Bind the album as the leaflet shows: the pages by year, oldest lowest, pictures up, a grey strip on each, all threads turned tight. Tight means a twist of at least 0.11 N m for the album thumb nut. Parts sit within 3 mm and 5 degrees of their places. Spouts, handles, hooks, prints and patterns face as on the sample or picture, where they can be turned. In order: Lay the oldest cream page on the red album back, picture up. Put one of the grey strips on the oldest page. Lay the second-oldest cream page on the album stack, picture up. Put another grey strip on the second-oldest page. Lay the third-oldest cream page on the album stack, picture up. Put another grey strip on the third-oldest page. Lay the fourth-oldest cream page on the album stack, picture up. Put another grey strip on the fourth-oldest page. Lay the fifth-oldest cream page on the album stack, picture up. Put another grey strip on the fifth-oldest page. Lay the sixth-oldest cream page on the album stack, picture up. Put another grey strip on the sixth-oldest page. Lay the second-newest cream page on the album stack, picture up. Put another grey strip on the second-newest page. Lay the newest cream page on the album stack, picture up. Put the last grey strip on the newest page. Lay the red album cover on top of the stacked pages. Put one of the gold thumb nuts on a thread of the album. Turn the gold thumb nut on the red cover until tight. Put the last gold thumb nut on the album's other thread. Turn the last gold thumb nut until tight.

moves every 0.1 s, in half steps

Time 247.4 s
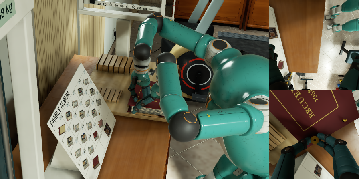C532 R518758644501600501569501428016t500483645i512516646m488516646e533698716 L538738588499600500599501485126t500600627i512399630m488400630e550695516

R502500499500610500500
R502500499500610500500
R502500499499610498500
R501500497499612498500e499488498
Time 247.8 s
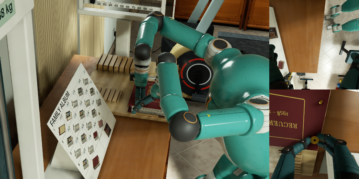C532 R519758644501600502494502400016t500483645i512516646m488516646e534696716 L538738588499600500599501485126t500600627i512399630m488400630e550695516

R501500497500612500500
R501500497500610500500
R501500497500610500500
R501500497500612500500e503486497
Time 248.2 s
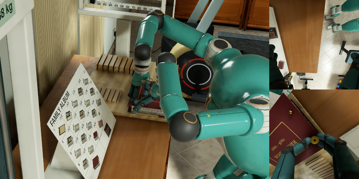C532 R519758644501600502430502429016t500483645i512516646m488516646e534694716 L538738588499600500599501485126t500600627i512399630m488400630e550695516

R500500496500612500500
R498500496498612501500
R498500496498612501500
R499500498500610500500
